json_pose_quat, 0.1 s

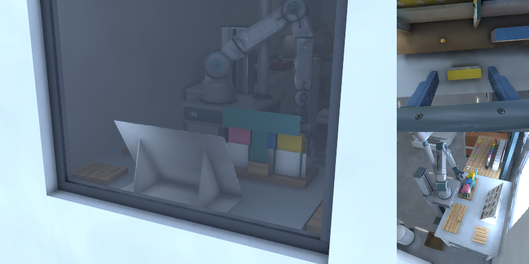R 109 368 832, 27 0 -96, 2 -100 0, 72. Base. Camera 1992 940 1507, -84 -45 -29, -47 88 -1
{"arm": {"position": [0.109, 0.368, 0.832], "rotation": [0.000, -0.991, -0.008, -0.134], "gripper": 0.072}, "base": [0.000, 0.000, 0.000]}

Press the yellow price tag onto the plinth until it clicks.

{"arm": {"position": [0.107, 0.366, 0.810], "rotation": [0.002, -0.991, -0.008, -0.132]}}
